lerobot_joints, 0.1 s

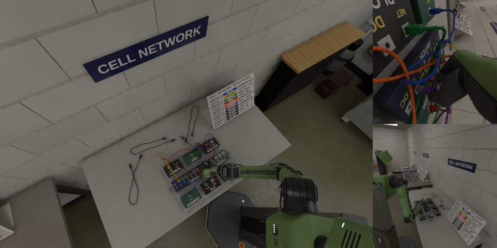R joints -25 24 115 -31 -35, 415 -300 929, 51 -55 -66, 75 66 3, 3, tips 15 35 124, 16 60 125, 7 45 62, -10 44 56. Torso joints 857. Base. Camera 503 -42 2116, 5 -42 -91, -99 -17 2
{"j1.pos": -25.2, "j2.pos": 23.6, "j3.pos": 114.8, "j4.pos": -30.9, "j5.pos": -35.5, "grip.pos": 3, "thumb_x.pos": 14.6, "thumb_y.pos": 35.0, "thumb_z.pos": 123.7, "index_x.pos": 15.6, "index_y.pos": 59.8, "index_z.pos": 124.9, "middle_x.pos": 6.9, "middle_y.pos": 45.4, "middle_z.pos": 62.1, "ring_x.pos": -10.1, "ring_y.pos": 43.6, "ring_z.pos": 55.8, "t1.pos": 857.4, "forward.pos": 0.0, "left.pos": 0.0, "turn_left.pos": 0.0}

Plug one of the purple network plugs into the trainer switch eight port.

{"j1.pos": -25.1, "j2.pos": 23.6, "j3.pos": 114.7, "j4.pos": -31.0, "j5.pos": -35.5, "grip.pos": 0, "thumb_x.pos": 15.7, "thumb_y.pos": 47.5, "thumb_z.pos": 119.7, "index_x.pos": 18.0, "index_y.pos": 46.8, "index_z.pos": 120.3, "middle_x.pos": 6.9, "middle_y.pos": 45.5, "middle_z.pos": 62.1, "ring_x.pos": -10.1, "ring_y.pos": 43.5, "ring_z.pos": 55.9, "t1.pos": 857.4, "forward.pos": 0.0, "left.pos": 0.0, "turn_left.pos": 0.0}
